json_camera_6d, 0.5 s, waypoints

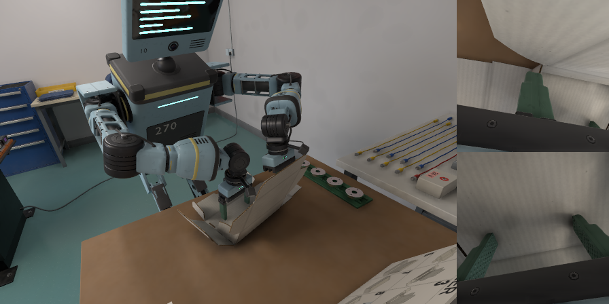R 26 193 838, 3 85 52, -73 37 -57, 100. L 179 115 803, 17 94 28, -73 31 -61, 0. Base. Camera 575, -9 -88 -46
{"right": {"position": [0.026, 0.193, 0.838], "rotation": [0.678, 0.369, -0.636, -0.735, 0.370, -0.569], "gripper": 0.100}, "left": {"position": [0.179, 0.115, 0.803], "rotation": [0.661, 0.106, -0.743, -0.732, 0.313, -0.606], "gripper": 0.000}, "base": [0.000, 0.000, 0.000]}

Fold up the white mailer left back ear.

{"right": {"position": [0.026, 0.206, 0.845], "rotation": [0.679, 0.380, -0.628, -0.734, 0.371, -0.569], "gripper": 0.100}, "left": {"position": [0.181, 0.090, 0.815], "rotation": [0.665, 0.121, -0.737, -0.730, 0.315, -0.606], "gripper": 0.040}, "base": [0.000, 0.000, 0.000]}
